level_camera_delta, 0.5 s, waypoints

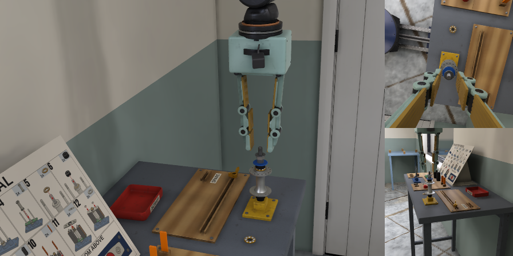R 129 426 969, 0 100 1, -95 -1 32, 35. Camera 612, -2 37 93, 100 6 0

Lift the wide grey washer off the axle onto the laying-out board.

R500519500498501500500
